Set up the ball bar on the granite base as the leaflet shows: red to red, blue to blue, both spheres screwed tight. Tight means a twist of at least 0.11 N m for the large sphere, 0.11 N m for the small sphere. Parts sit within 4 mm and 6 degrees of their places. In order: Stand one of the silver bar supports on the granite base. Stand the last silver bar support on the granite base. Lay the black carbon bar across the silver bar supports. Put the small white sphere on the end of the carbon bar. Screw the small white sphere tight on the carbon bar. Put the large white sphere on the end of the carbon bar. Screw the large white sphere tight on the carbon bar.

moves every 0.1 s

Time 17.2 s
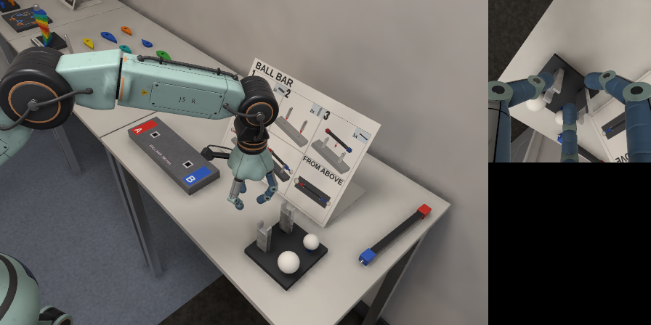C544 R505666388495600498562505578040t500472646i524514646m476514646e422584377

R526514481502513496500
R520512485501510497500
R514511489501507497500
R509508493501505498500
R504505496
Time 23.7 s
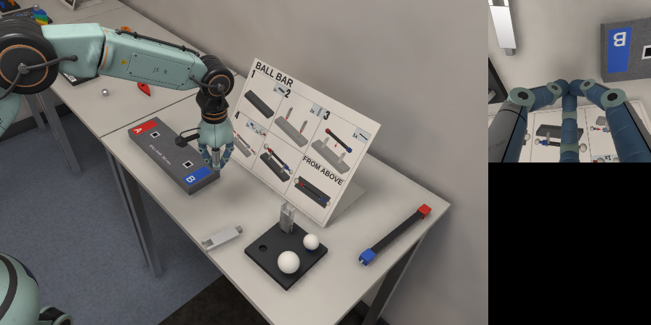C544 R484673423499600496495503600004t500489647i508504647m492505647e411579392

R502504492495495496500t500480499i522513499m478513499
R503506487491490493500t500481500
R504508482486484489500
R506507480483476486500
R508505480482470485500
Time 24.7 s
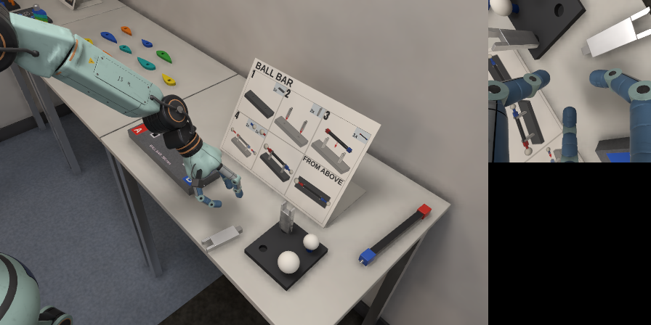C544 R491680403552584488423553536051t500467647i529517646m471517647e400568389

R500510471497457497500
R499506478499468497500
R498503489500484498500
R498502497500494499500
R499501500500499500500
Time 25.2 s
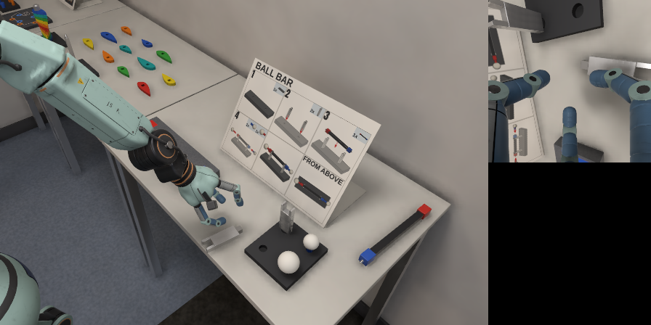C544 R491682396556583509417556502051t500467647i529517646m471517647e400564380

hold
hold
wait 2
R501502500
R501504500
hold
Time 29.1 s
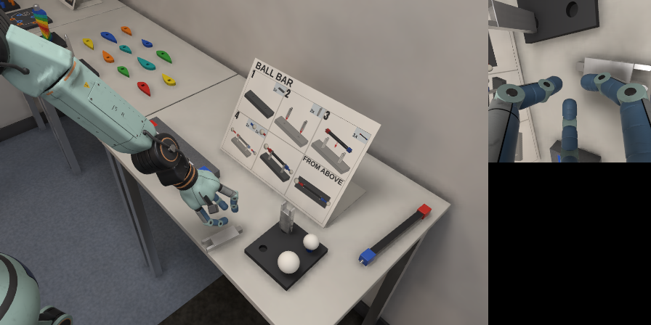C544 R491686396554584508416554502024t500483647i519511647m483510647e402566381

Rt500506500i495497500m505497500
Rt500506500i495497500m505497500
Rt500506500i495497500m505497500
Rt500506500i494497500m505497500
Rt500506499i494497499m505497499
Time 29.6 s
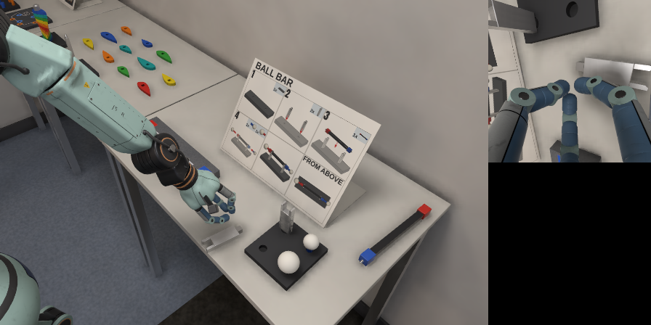C544 R491686396554584508416554502006t500492647i512507647m490506647e402566381

Ri494497499m505497499
Rt500503500i495497500m505497500
Ri496497500m505497500
Ri495497499
Rt500506497i493496496m508495495
Rt500509495i489494494m511493493
Rt500513493i485491490m516490489
Rt500516490i481488486m520488485
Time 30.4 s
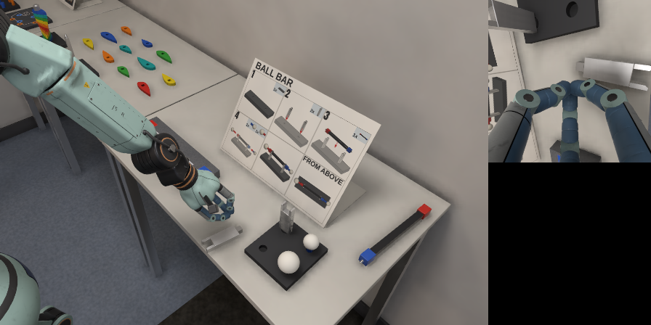C544 R491686396554584508416554502000t500495647i506504647m494504647e402566381

Ri481488486
Rt500517490i480488486m521487485
R499502498500497500500t500510493i486491489m514491489
R497504497500493500500t500492499i503501497m497501497
R496504496500491500500t500477500i519510499m481510499
R497503496500491499500t500474501i523513501m477513501
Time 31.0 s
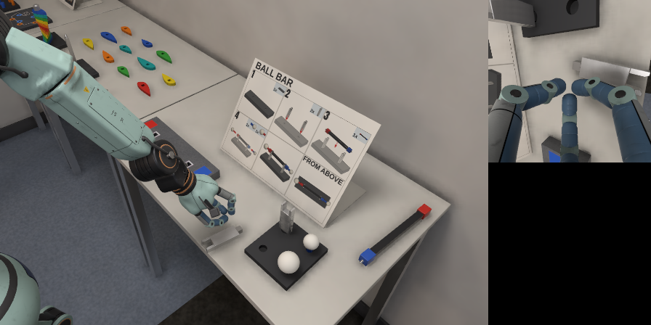C544 R489687395553584513416554493019t500481647i515508645m486508646e403566379

R497502496500490498500t500480501i519511502m481511502
R498501495500490497500t500491500
R498501495501490496500
R498500495501490495500
R498499495500491495500
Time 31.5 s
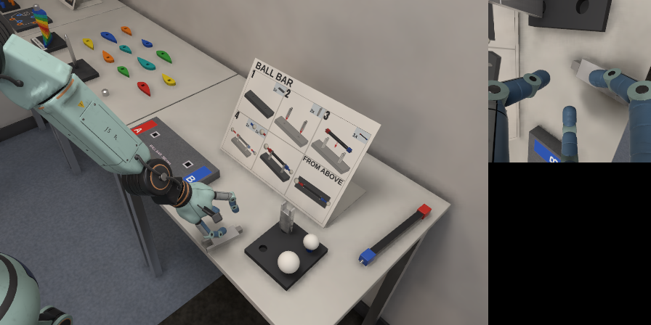C544 R488687393556580524423560478050t500467647i529516647m471516647e404566376

R498499495500491495500
R499498495500491495500
R499498494500492494500
R499497495500493494500
R499497495500494494500
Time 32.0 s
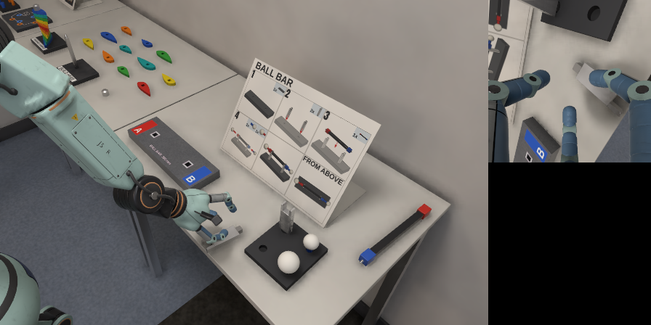C544 R488686390559574532434568467051t500467647i529516647m471516647e404566372

R499497496500495495500
R500498498500497497500
R500500499500498499500
hold
R500500499500500500500
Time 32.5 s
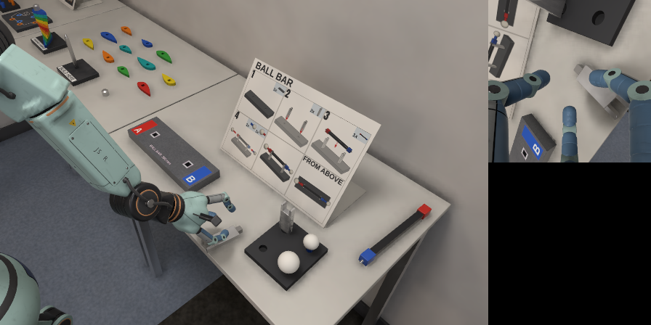C544 R488685389561571535438570464051t500467647i529516647m471516647e405566371

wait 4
R499501500
hold
hold
hold
R500502500
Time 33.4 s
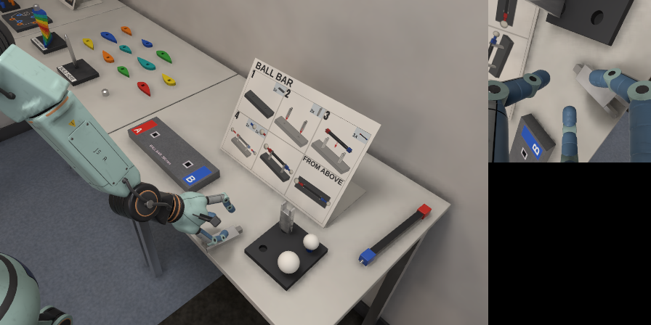C544 R487685389561571535438570464051t500467647i529516647m471516647e405566371

R500505500
R500509500
R500513500
R500516500
R500518500
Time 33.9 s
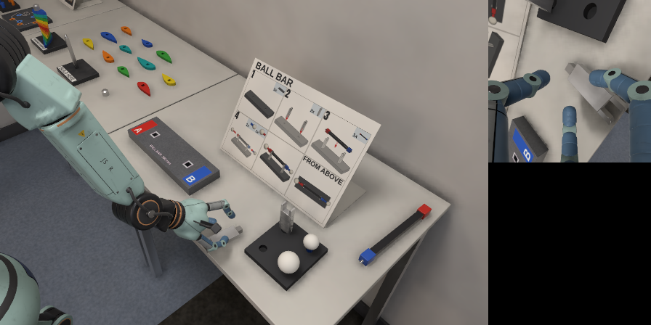C544 R487692389561571535438570464051t500467647i529516647m471516647e409569371

R500518500
R500516500
R500512500
R500508500
hold
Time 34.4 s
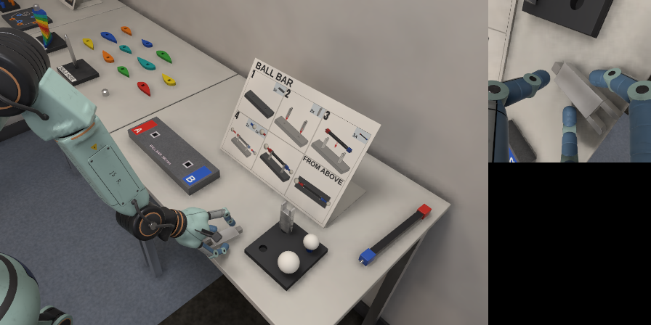C544 R487699389561571535438570464051t500467647i529516647m471516647e415574372

hold
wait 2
R500501500
R500503500
R500504500
R500504500
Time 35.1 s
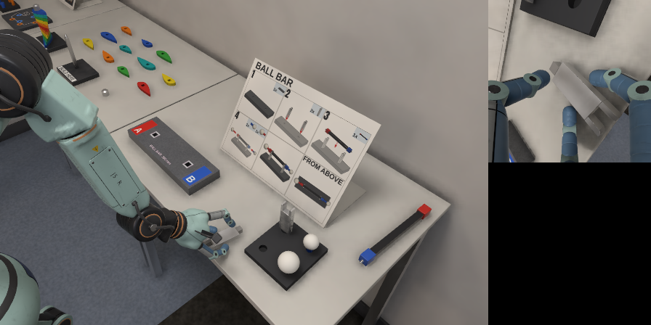C544 R487700389561571535438570464051t500467647i529516647m471516647e415575372

R500503500
R500502500
Ri500501500m499501500
R500500500m499502500
hold
Rm499502500
Ri501502501
Rm499502500
Ri501502500
hold
Rm500502500
R500500500
Ri500502500
Ri500502501
hold
R500500500
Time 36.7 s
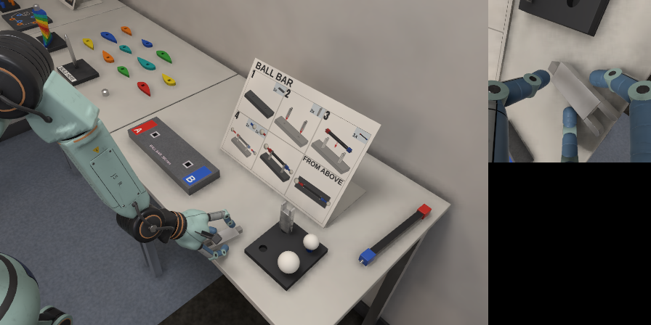C544 R487700389561571535438570464051t500467647i529517646m471517646e416575372

Rt500504499i497500500m502500500
Rt500506500i495498500m503498501
Ri495497500m503497500
Rt500505500i496497500m504497500
Rt500505500i496497500m505497500
Rt500505500i495497500
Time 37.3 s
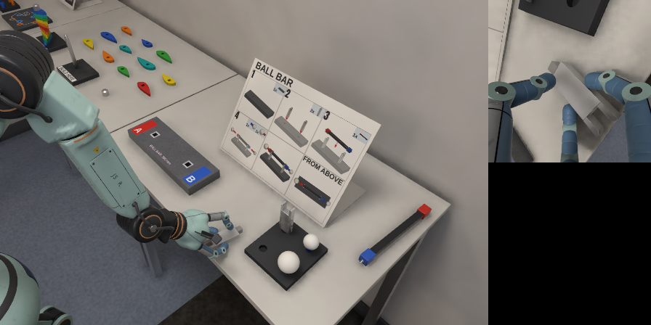C544 R487700389561571535438570464038t500475647i523514647m475514647e416575372

Rt500505500i498499500m504497500
Rt500505500i500500499m500500499
Rt500505500i500500499
Rt500505500
Rt500505500
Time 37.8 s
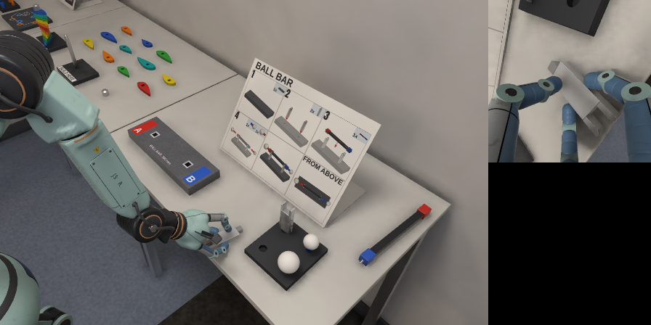C544 R487700389561571535438570464032t500483647i523513647m476514646e416575372

Rt500505500
Rt500505500m500501500
Rt500505500
Rt500505500
Rt500505500
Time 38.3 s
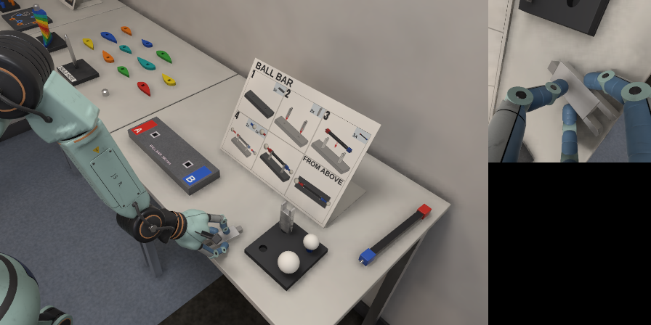C544 R487700389561571535438570464028t500490647i523513647m475514646e416575372

Rt500505500
Rt500502498i496498498m503498499
Rt500506496i489494496m510494497
Rt500510493i483491492m516491493
Rt500511493i481490491m519490491
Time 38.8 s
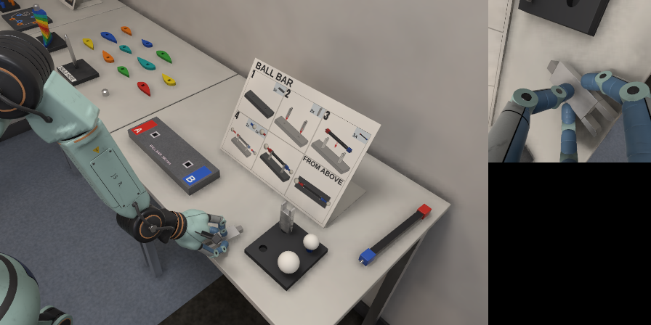C544 R487700389561571535438570464017t500499643i521509645m477511646e416575372

Rt500507496m518492492
Rt500503498m518493492
hold
hold
R500497500m518494492
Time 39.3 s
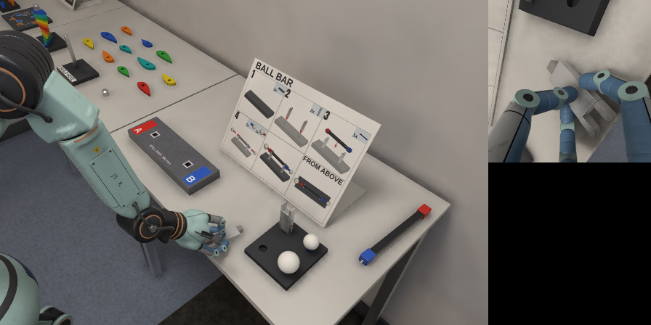C544 R487700389561571535438570464017t500501641i521508645m477510645e416575372

R500493500
R499488503499501501500
R497485507498502503500i482495492m519495492
R495483514497504507500
R494482520495507509500
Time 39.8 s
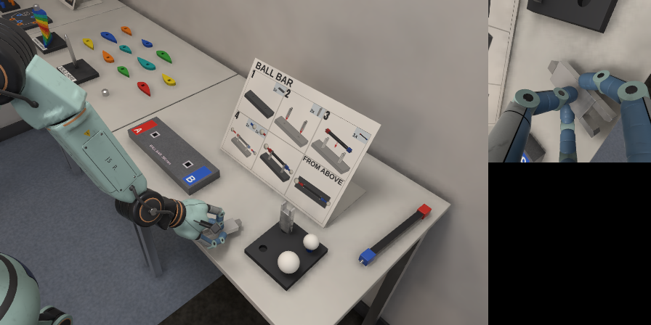C544 R486694392558575531433566464017t500502641i521508645m477510645e409570374

R494482524492511509500
R492483526491513509500t500502499i481495492
R493483522493513507500
R496483517495513504500
R497485514496512503500i481496491
